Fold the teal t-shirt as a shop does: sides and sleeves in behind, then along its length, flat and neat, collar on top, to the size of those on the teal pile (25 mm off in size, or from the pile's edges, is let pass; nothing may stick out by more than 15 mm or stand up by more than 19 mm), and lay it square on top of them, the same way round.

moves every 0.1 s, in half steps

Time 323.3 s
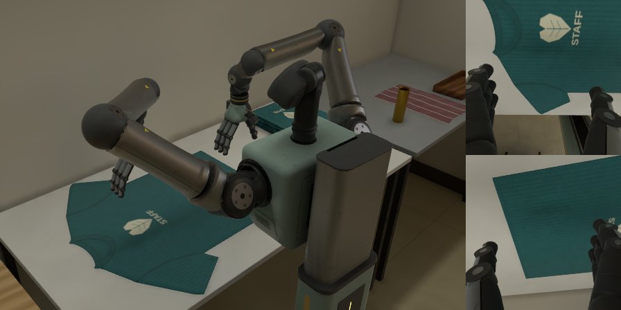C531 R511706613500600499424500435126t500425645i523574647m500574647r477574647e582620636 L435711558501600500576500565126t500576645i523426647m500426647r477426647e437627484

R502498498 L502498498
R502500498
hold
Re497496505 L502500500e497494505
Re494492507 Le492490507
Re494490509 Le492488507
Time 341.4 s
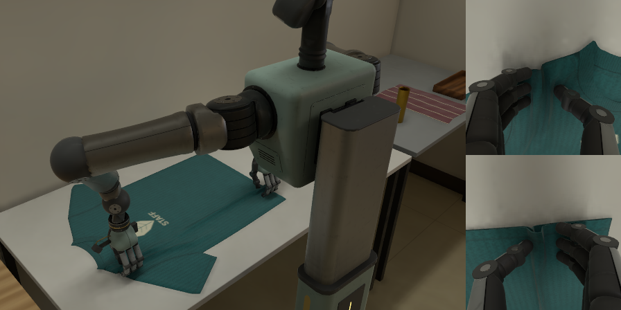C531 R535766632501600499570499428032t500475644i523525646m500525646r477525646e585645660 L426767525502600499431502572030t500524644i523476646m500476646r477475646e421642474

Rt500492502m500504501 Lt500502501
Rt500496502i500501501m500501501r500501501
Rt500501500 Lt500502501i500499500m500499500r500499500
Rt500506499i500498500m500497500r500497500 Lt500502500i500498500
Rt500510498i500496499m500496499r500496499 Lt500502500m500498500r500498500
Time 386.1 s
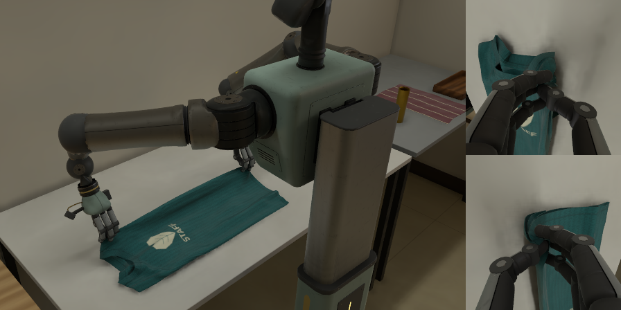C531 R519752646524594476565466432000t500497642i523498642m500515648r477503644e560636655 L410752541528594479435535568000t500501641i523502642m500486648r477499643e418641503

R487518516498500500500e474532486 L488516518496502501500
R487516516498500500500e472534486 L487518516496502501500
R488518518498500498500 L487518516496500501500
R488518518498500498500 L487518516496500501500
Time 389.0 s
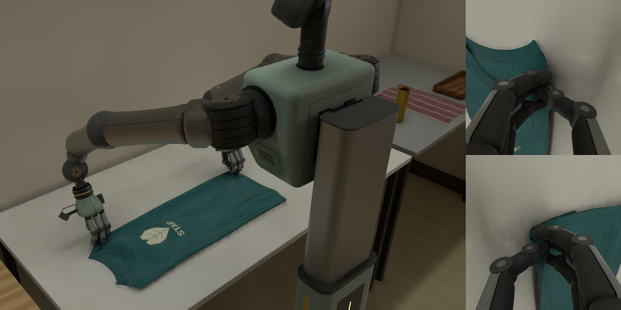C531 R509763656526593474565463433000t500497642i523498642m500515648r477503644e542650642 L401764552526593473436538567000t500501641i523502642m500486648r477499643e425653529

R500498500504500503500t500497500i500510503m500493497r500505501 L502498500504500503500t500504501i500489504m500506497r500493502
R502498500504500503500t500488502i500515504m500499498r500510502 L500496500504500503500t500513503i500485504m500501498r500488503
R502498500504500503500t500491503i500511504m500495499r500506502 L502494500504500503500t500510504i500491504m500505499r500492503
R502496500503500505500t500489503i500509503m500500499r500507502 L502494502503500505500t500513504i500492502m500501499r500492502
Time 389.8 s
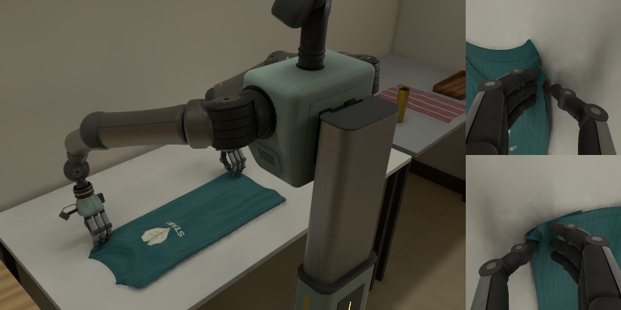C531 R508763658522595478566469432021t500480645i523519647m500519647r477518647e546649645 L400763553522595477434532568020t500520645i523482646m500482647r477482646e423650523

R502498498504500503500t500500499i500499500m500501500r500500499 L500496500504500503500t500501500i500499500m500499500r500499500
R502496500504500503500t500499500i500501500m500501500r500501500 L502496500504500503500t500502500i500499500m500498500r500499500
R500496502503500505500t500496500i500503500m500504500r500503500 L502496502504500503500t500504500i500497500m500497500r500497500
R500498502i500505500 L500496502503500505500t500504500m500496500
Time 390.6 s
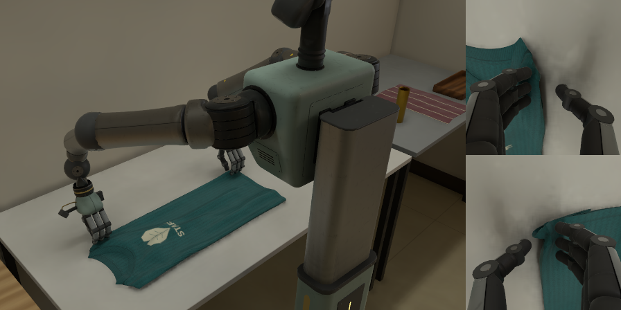C531 R506762660517597483567476430033t500474645i523524647m500524647r477524647e550647648 L398763555517597482433525570033t500526645i523476647m500476647r477476647e421648519

R488492516507500508500 L487490516509500508500
R488492516509500508500 L487490516509500508500
R487490516509500508500r500501500 L487490516509500508500i500499500m500499500r500499500
R487482516509500508500t500497500i500503500m500503500r500503500 L488482518509500508500t500503500i500497500m500497500r500497500
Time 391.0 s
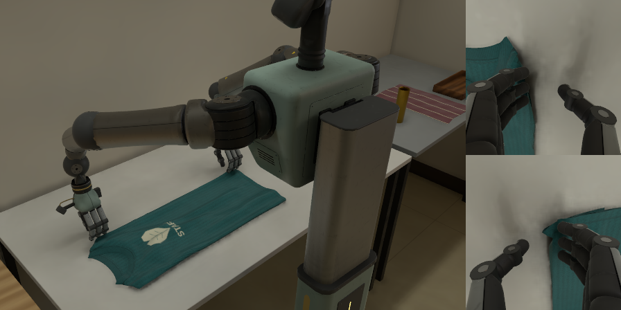C531 R502761664511599489569485429040t500470645i523528647m500528647r477528647e552646649 L394761559511599489432516572040t500530645i523472647m500472647r477472647e420647516

R487476516509500508500 L487474516509498508500
R488472516510500510500r500503500 L487470514510500510500
R489474514508500510500 L489474514510500510500
R494484507505500505500 L494482509
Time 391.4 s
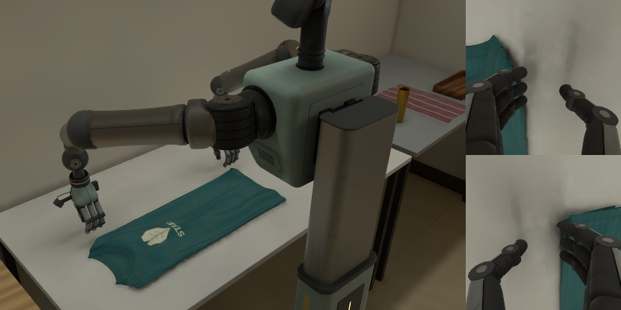C531 R498755668504600496569494428045t500468645i523530647m500531647r477531647e555642652 L390756563504600496431506572044t500532645i523470647m500470647r477470647e419643511

R500494502
L502498500
hold
hold
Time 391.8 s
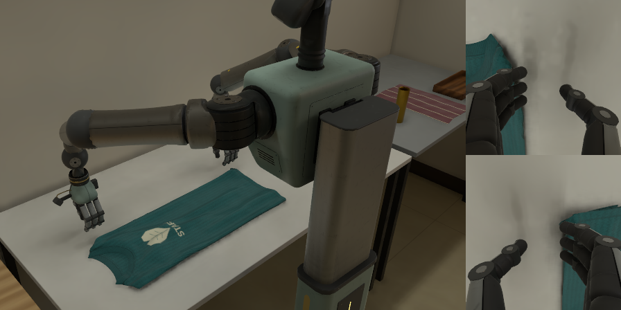C531 R497755668504600497569495428045t500468645i523531647m500531647r477531647e555641652 L390755563504600496431506572045t500532645i523469647m500470647r477469647e419643512

hold
R504492493500506502500t500497500i500503500m500503500r500503500 L508490502500506500500t500503500i500497500m500497500r500497500
R502486488500514500500t500493500i500506500m500506500r500506500 L511484504500514500500t500506500i500494500m500493500r500494500
R503482484502518500500t500490500i500510500m500509500r500509500 L515480507502518500500t500510500i500490500m500490500r500490500
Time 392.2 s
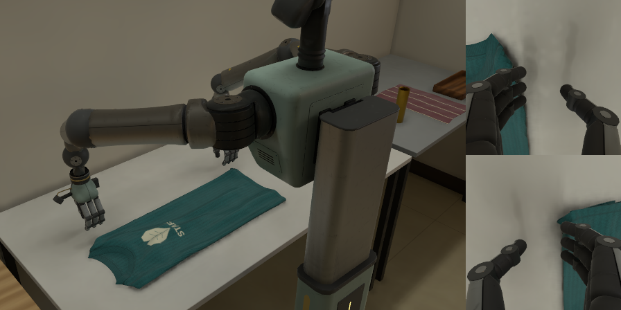C531 R498754667504600496566495425049t500466645i523533647m500533647r477533647e556641653 L391754564504600496435506575049t500534645i523467647m500467647r477467647e419642511

R503482478502518500500m500508500r500508500 L518480510502518500500
R502480472500520500500 L524478513500520500500
R501482464500522500500 L528478514500522502500
R501482457502524500500 L533478517502524502500e500480510
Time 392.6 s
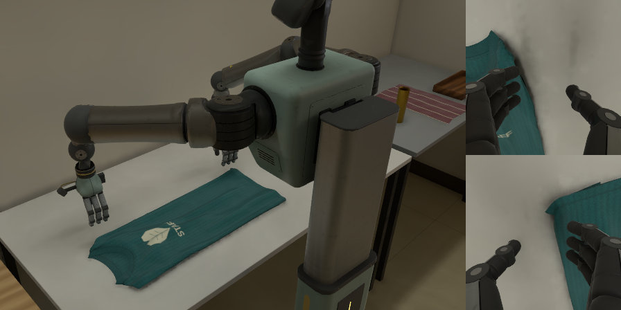C531 R497750662503600497555496417063t500459645i523540647m500540647r477540647e559639654 L394750566504600496445505583063t500541645i523460647m500460647r477460647e418639511

R502482449500526500500 L541480519502526500500
R500482439500526500500t500499500 L547480522502528500500
R500482431500528500500 L550480523500528500500
R499484426502530500500 L554480527500528500500
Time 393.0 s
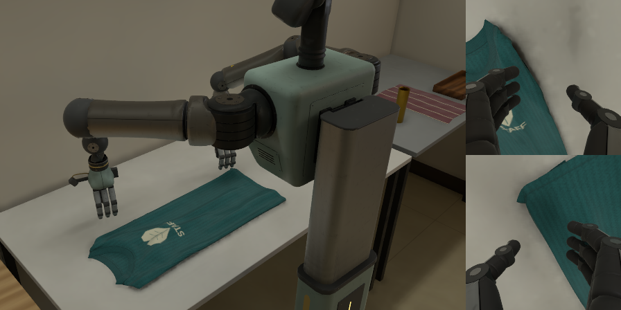C531 R497746648502600497535496406065t500458645i523541647m500540647r477541647e561639655 L404746572502600497466504594065t500542645i523459647m500460647r477460647e418636512

R500486422502530500500 L559482529502530500500
R498488412500530502500 L565486530502530500500
R497490407500530500500 L565488530500530500500
R498494403500532500500e468508485 L569492533500532500500
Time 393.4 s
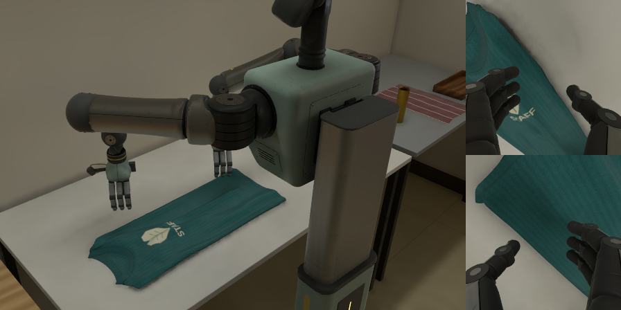C531 R496743629501600498513497401065t500458645i523541647m500541647r477541647e558642653 L417743579501600497488503599065t500542645i523459647m500460647r477460647e419634517

R496496403502532500500e457492481 L571494533502532500500e512494541
R496498403502532500500e454496476 L571498531502532498500
R496500403500532500500e455510472 L569500531502532498500
R497508405500532500500e448504467 L570506529500530500500
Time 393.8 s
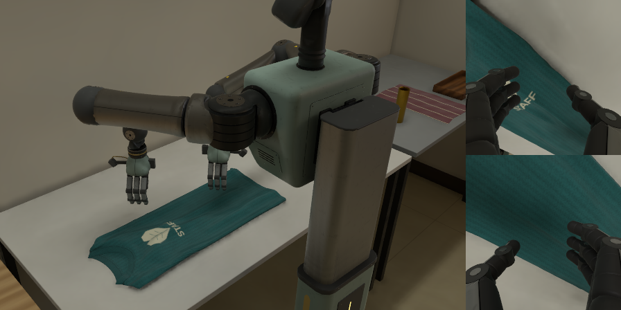C531 R495743608501600498488498401065t500458645i523541647m500541647r477541647e549642648 L432743587501600498513502599065t500542645i523459647m500460647r477459647e421633525

R496510411502532500500e445502462 L567508530500530500500
R497512416502530500500 L563512530502530500500
R496516420500530500500e455518460 L558514526502530500500
R495518427500530502500e454506458 L554518526502530500500
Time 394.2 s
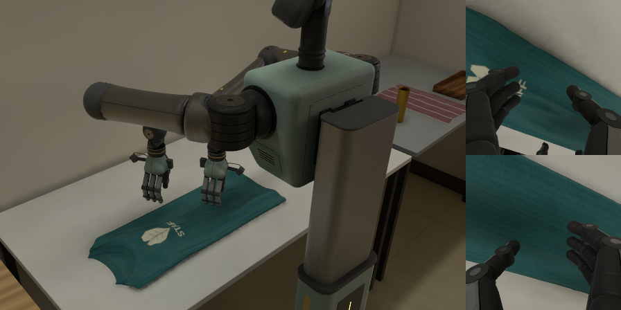C531 R493746589501600499465499406065t500458645i523541647m500541647r477541647e537644639 L446746593501600498535501594065t500542645i523459647m500460647r477459647e425635535

R497520436500528502500 L548520522502528500500
R497522444500526500500 L543522519502526500500
R496526452500526500500 L537524518502526500500
R496526460502524500500 L530526514500524500500
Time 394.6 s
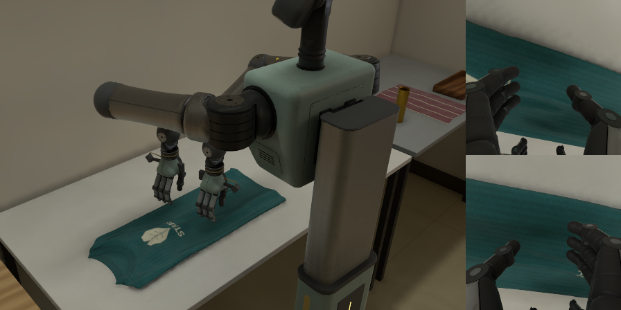C531 R492751576500600499446500416065t500458645i523541647m500541647r477541647e530649631 L455751598500600499554500584065t500542645i523459647m500460647r477459647e429638543

R496526469502522500500 L526526512500522500500
R499528475500522502500 L522526511502522500500
R500526482500520502500 L516526510502520500500
R499524487502518500500 L513524507502516500500
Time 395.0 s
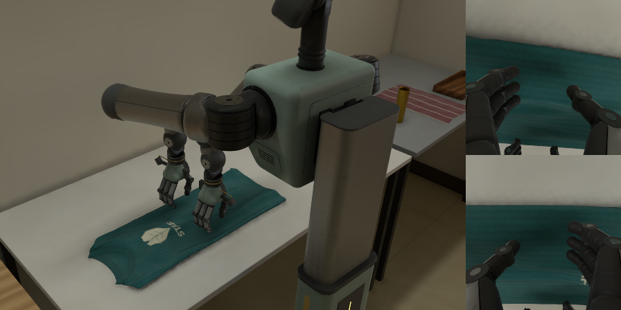C531 R491758570500600500433500426065t500458645i523541647m500541647r477541647e528655626 L459757601500600499567500574065t500542645i523459647m500460647r477459647e432641547

R500522492502514500500 L509522504502514500500
R499512496500508502500
L502502498500502500500
R502498500500500500500
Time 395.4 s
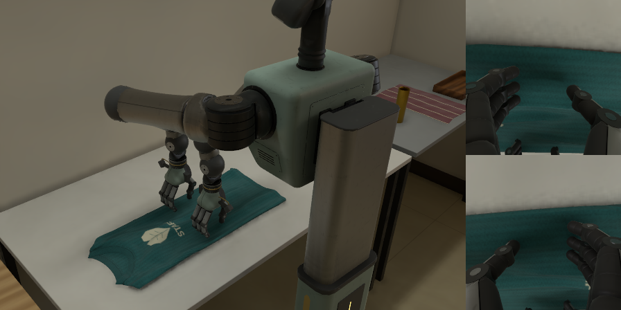C531 R491761569500600500428500431065t500458645i523541647m500541647r477541647e528658624 L460760601500600500572500569065t500542645i523459647m500460647r477459647e433643548

hold
hold
L502498500
hold
R500500502
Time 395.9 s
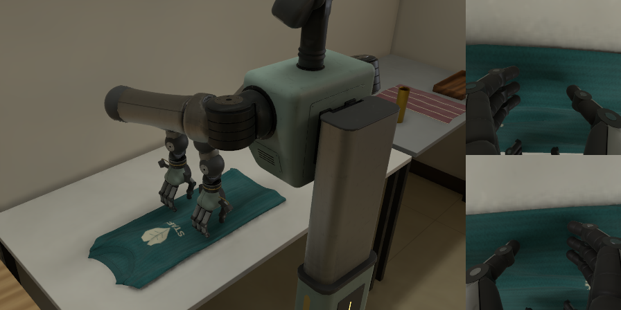C531 R491761569500600500428500430065t500458645i523541647m500541647r477541647e528658624 L460760601500600500572500569065t500542645i523459647m500460647r477459647e433643548

hold
hold
hold
R502502498 L502502498
R502506498500500502500 L502508498
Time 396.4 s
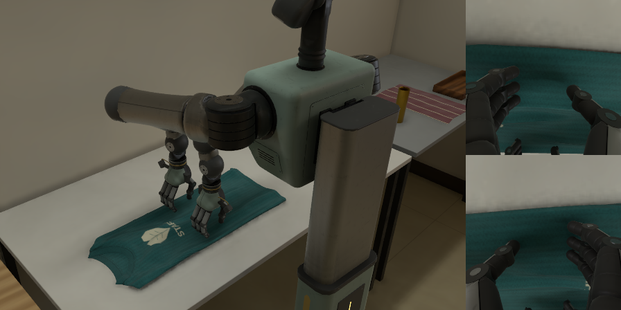C531 R490761569500600500428500430065t500458645i523541647m500541647r477541647e528658624 L460761601500600500572500569065t500542645i523459647m500460647r477459647e433643548

R502508498 L500512498
R502510500498500502500 L498512498498500502500
R502512500 L498512498
R504510501 L500514498
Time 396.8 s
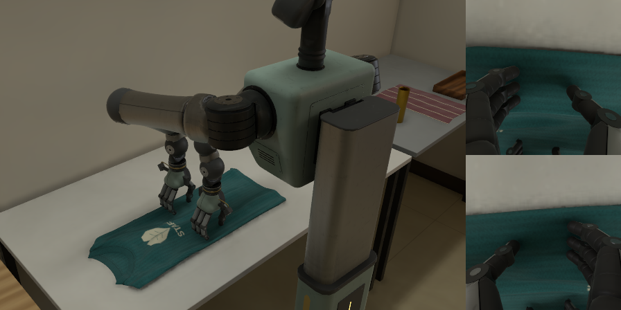C531 R490764570499600499428499430065t500458645i523541647m500541647r477541647e529660624 L459764601500600499572501569065t500542645i523459647m500460647r477459647e434645549

R502508498500500502500 L500512498
R502508498 L500508498500500502500
R502504498 L502504498
hold
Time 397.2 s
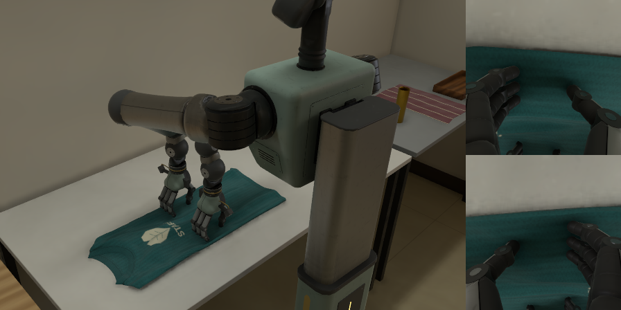C531 R490765569498600499428498431065t500457645i523540647m500540647r477540647e529661624 L459766601499600499572502569065t500542645i523459647m500460647r477459647e435646550

hold
R502502498500500500500i500501500m500501500
Rr500501500 Lm500499500
Rm500501500 Lt500501499i500499500r500499500
R502504498m500502500 L502502498
Rm500502499
R502504498 L502504498
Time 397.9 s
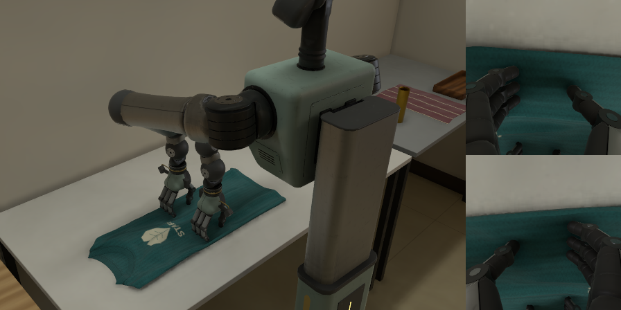C531 R490765569498600499428498431066t500457645i523540647m500541647r477540647e529661624 L459766601499600499572502569065t500542645i523459647m500459647r477459647e435647550

Ri500502500 Lt500501500
Rr500502500
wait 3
Rt500502500i500499500m500499501r500499500 L500502498t500499501i500501500m500501500r500501500
R500504498t500503500m500498501 Lt500497500
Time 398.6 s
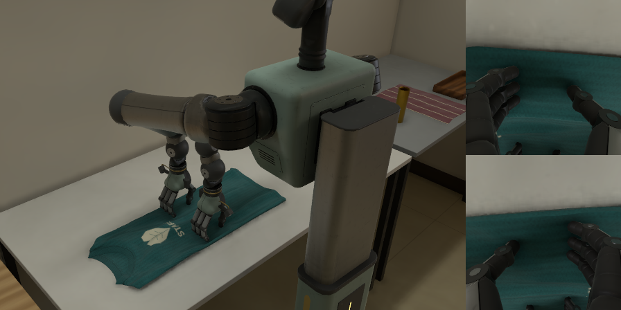C531 R490765569498600499428498430066t500457645i523541646m500541646r477541647e529661624 L459766601499600498572502569065t500542644i523459647m500459647r477459647e435647550

R501504496t500509499i500496500m500495500r500496500 L499502496t500492500i500504500m500504500r500504500
R499504496t500516498i500492500m500492500r500492500 L497502495t500485498i500507499m500507499r500507499
R499504496t500520496i500489499m500490499r500490499 L497502495t500480497i500511499m500511499r500511499
R501504496t500519496i500489499m500489499r500489499 L499502496t500481496i500511499m500511499r500511499
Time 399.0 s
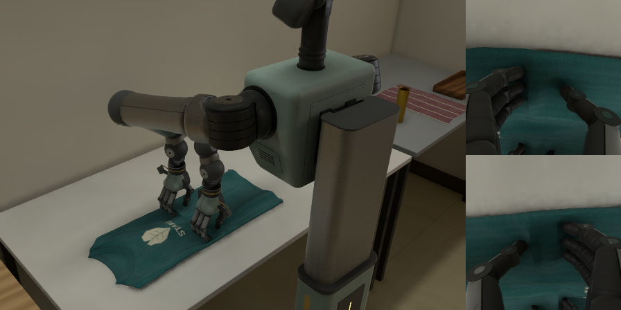C531 R489765568498600499428498431045t500471643i523533646m500534646r477534646e529661624 L458766600499600498572502569044t500529643i523466646m500466646r477466646e435647549

R500504498i500490499m500490499r500490499 L499502496t500486497i500510499m500510499r500510499
Rt500506500i500493500 Lt500494500i500508500m500508500r500508500
R500502498t500501501i500495500m500495500r500495500 L500500498m500505500r500505500
R500502498t500497502i500498500m500498500r500499500 L500500498t500503502i500501501m500501501r500501501
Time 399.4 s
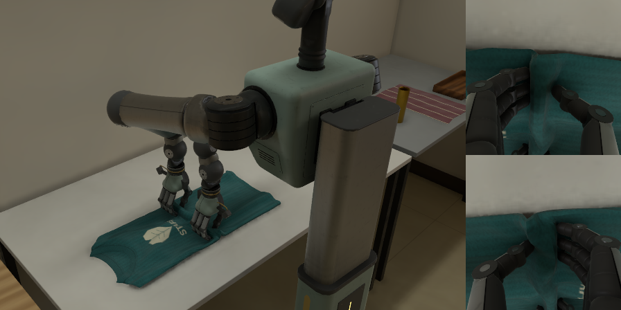C531 R489765568498600498428497430030t500478642i523526645m500526645r477526645e528661623 L457766599499600498572502569028t500520642i523474645m500475645r477475645e434647549

R500502498t500494502i500501501m500501501r500501501 L500502498t500507502i500499501m500499501r500499501
R500502498t500492502i500503501m500503501r500503501 L499502496t500510502i500497501m500497501r500497501
R500502498t500494502i500502501m500501501r500501501 Lt500507502i500499501m500498501r500499501
R498504498t500495502i500501501m500501501r500501501 L497502495t500506502i500499501r500498501
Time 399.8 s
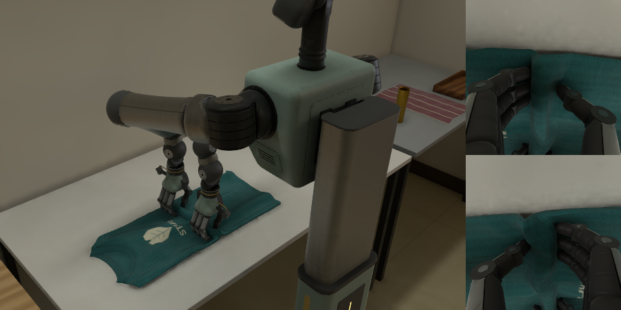C531 R488765567498600499428498431036t500473644i523526646m500527646r477527646e528661622 L457766599499600499572502569035t500527644i523474646m500474646r477474646e434646548

R498504498t500499502i500500501m500500501r500500501 L497502495t500501501i500500501m500500501r500500501
R498504498t500501501 L497502495t500498500
R498504498t500508499i500497500m500497500r500497500 Lt500492498i500503499m500503499r500504499
R499504496t500515496i500493499m500493499r500493499 L497504495t500485496i500507499m500507499r500507499
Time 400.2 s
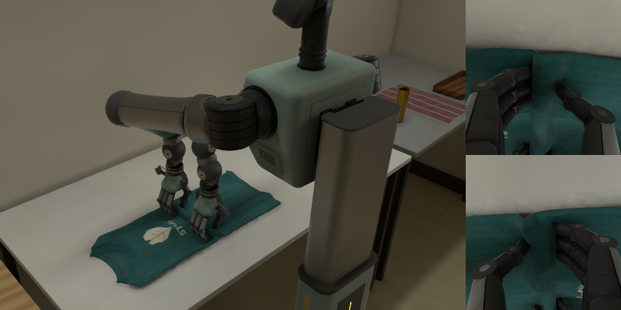C531 R488765567498600499428498430033t500474645i523524646m500525646r477525646e527661622 L456766598499600499572502569032t500525644i523475646m500476646r477476646e434646548

R499504496t500519494i500491498m500491498r500491498 L497502495t500482494i500509498m500509498r500509498
R499504496t500517494i500491498m500491498r500491498 L499502496t500485495i500508498m500508498r500508498
R500502498i500492498m500492498r500492498 L499502496t500488496i500508498m500508498r500508498
R500502498t500508498i500494499m500494499r500493499 Lt500493498i500506499m500506499r500506499
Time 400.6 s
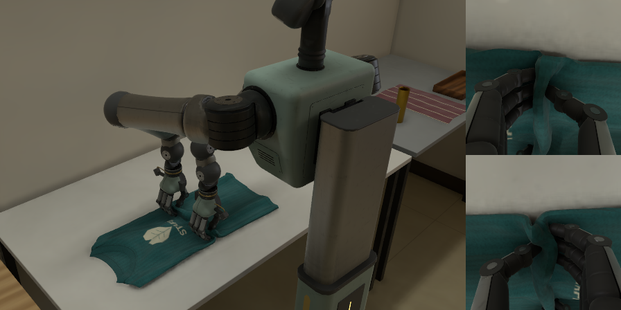C531 R487765566498600499428498430010t500490640i523516644m500517644r477516644e527661621 L455767597499600498572502569007t500510639i523484644m500484644r477485644e433646547

R500502498i500495500m500494500 L500498498i500505500m500505500r500505500
R500500498t500506499i500495500r500495500 L498498498t500495500i500505500m500505500r500505500
R500500498m500494499 L499500496t500495499
R500502498t500508497i500495499m500493498r500495499 L499500496t500493498i500505499m500506499r500505499
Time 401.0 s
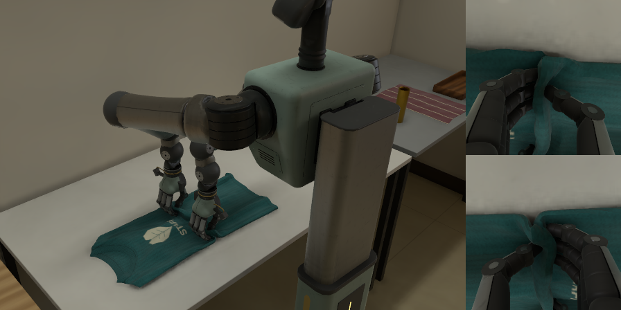C531 R486765566498600499428498431007t500490641i523513645m500515645r477513645e526661620 L455767597499600499572502569005t500509640i523488645m500486645r477488645e432646546

R499502496i500495499m500493498r500495499 L499500496t500492498i500505499m500507499r500505499
Rt500509497i500495499r500495499 L499500496t500492497i500505499m500507498
R499502496m500493498 L496500497i500505499m500507498
Re496494497 L498500498t500492497r500504499
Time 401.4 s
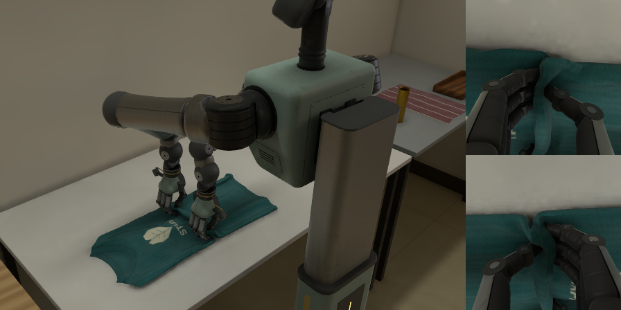C531 R486765565498600499428498431006t500491642i523511645m500515645r477511645e526661619 L454767596499600499572502569004t500509641i523489645m500486646r477490645e432646546

Rt500510496m500492498r500496498 Lt500493498i500504499m500507498
Rt500509497i500496499r500496499 Lt500494498i500503499m500506498r500503499
Rt500509496 Lt500492497i500504499m500508498r500504499
Rt500510496i500495499r500495499 Lt500490496i500505498r500505498
Rt500511495m500491497r500495498 Li500506498m500509497
Ri500495498 Lr500506498
Rr500495498 Lt500490495
Ri500495498
Lt500489495
hold
hold
Lm500510497
hold
hold
Li500506498
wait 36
R502494498 L498494498
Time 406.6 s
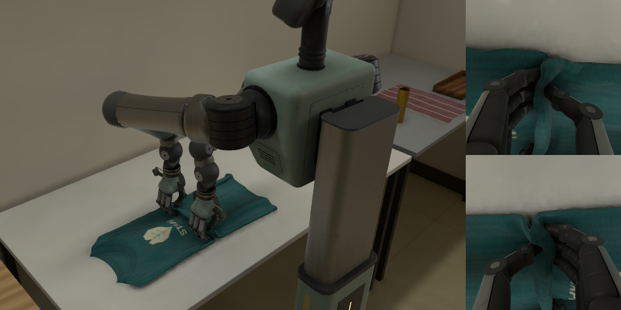C531 R486765565498600499428498430006t500491642i523510645m500514646r477510645e525661619 L454766596499600499572502569004t500509642i523490645m500486646r477490645e432646546

R501486496 L496484497
R501482496 L498478498
R499478494 L501476496
R496476491498500502500 L495474493497500504500
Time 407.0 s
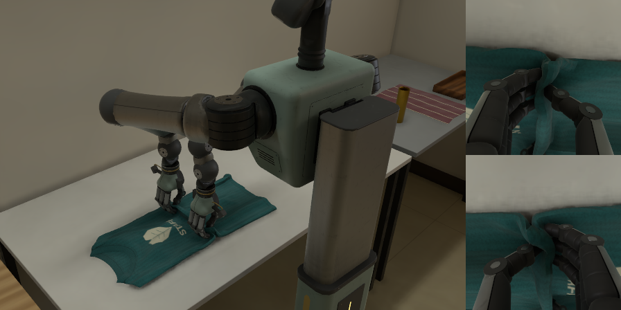C531 R485762564498600499428498431006t500491642i523510645m500515646r477510645e525659619 L453763596499600499572502569004t500508642i523491645m500486646r477491645e431643544

R492472488495500503500 L490470490495500505500r500505498
R492470488495500505500 L490470488495500505500
R490470488494500507500 L489470485495500505500
R488470487494500507500 L488470487495500505500
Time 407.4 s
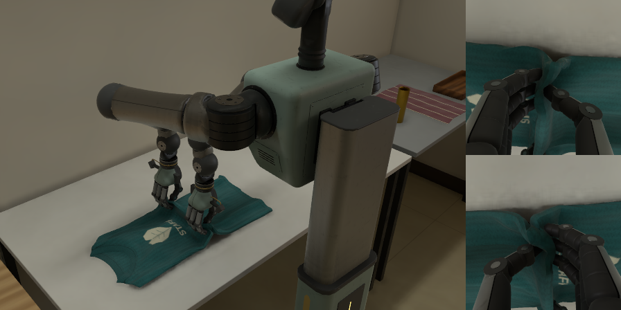C531 R483756561495600495428493431006t500491642i523510645m500515646r477510645e525657621 L451756593496600495572507569004t500508642i523491645m500486646r477491645e430639544

R489470485495500505500 L488470487494500507500
R486470481495500505500 L485470483494500507500
R482470478494500509500m500490497 L482470478492500509500
R480470477492500509500 L478470477490500508500
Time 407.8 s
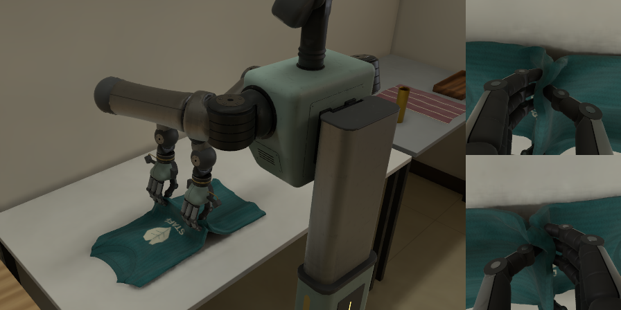C531 R479749557490599491429486431006t500491642i523510645m500515646r477510645e525654622 L447750589490599490571514569004t500508642i523491645m500486647r477491645e429634543

R478468477492500509500 L478468477492500509500
R478468477492500509500i500495498 L478468477492500509500
R479468475492500509500 L478468477492500509500
R480470477492500509500e499488504 L478468477492500511500
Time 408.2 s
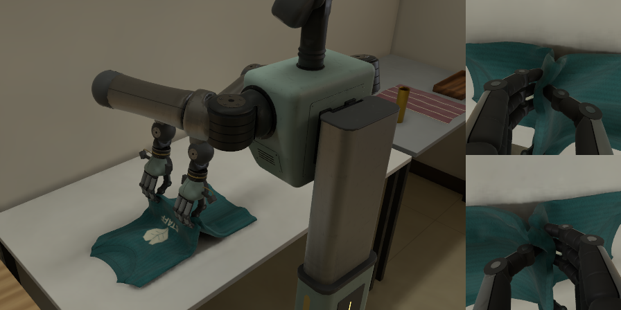C531 R473743552484598485430478432006t500491642i523509645m500515646r477509645e524653622 L441743584485598485570522568004t500508642i523491645m500486647r477491645e428629542

R480470477492500511500r500495498 L478468477492500511500
R479468475490500510500 L479468475490500510500t500489495
R477466475490500510500 L477468475490500510500m500511496e505474505
R475466474490500510500 L477468475490500510500e510464510
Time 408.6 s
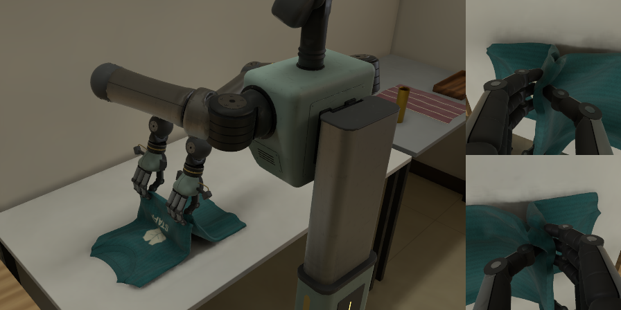C531 R468736547477595478432468434006t500492642i523509645m500515646r477509645e524651623 L436736579477595478568531566004t500508642i523491645m500486647r477491645e428624542

R477466475490500510500 L477466475490500510500i500506498r500506498e510462510
R477466473490500510500 L477466475490500510500e511462508
R477466473492500511500 L475466474490500510500e512466511
R477468475492500511500 L475466472490500510500e514464511
